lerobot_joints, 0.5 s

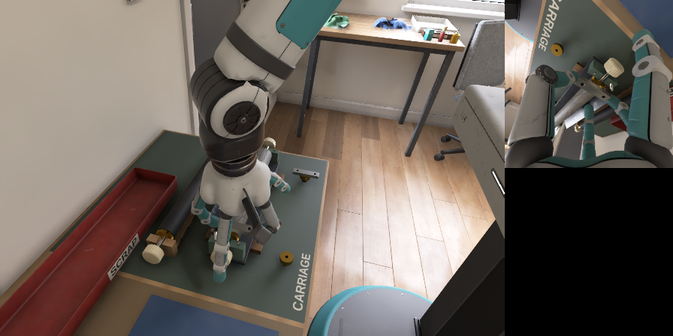R joints -26 35 112 -17 40 58, 501 166 100, 0 -21 -98, 95 -30 6, 57, tips 0 -38 146, 94 -31 143, 23 33 147, -19 26 145, -97 -32 141. Torso joints 727. Base. Camera 398 515 495, 19 -77 -61, -96 -27 4
{"j1.pos": -26.2, "j2.pos": 34.7, "j3.pos": 111.7, "j4.pos": -16.8, "j5.pos": 40.2, "j6.pos": 57.7, "grip.pos": 36, "thumb_x.pos": 0.0, "thumb_y.pos": -37.7, "thumb_z.pos": 146.2, "index_x.pos": 94.4, "index_y.pos": -30.8, "index_z.pos": 142.7, "middle_x.pos": 23.1, "middle_y.pos": 32.7, "middle_z.pos": 146.7, "ring_x.pos": -18.8, "ring_y.pos": 26.2, "ring_z.pos": 144.9, "little_x.pos": -97.3, "little_y.pos": -31.8, "little_z.pos": 141.4, "t1.pos": 727.0, "forward.pos": 0.0, "left.pos": 0.0, "turn_left.pos": 0.0}

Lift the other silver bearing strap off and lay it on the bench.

{"j1.pos": -28.7, "j2.pos": 30.3, "j3.pos": 126.3, "j4.pos": -20.8, "j5.pos": 31.0, "j6.pos": 65.2, "grip.pos": 26, "thumb_x.pos": 0.0, "thumb_y.pos": -30.0, "thumb_z.pos": 144.0, "index_x.pos": 92.3, "index_y.pos": -29.7, "index_z.pos": 143.2, "middle_x.pos": 18.8, "middle_y.pos": 24.2, "middle_z.pos": 144.2, "ring_x.pos": -18.5, "ring_y.pos": 25.4, "ring_z.pos": 144.7, "little_x.pos": -93.9, "little_y.pos": -30.3, "little_z.pos": 143.2, "t1.pos": 726.9, "forward.pos": 0.1, "left.pos": 0.0, "turn_left.pos": 0.0}
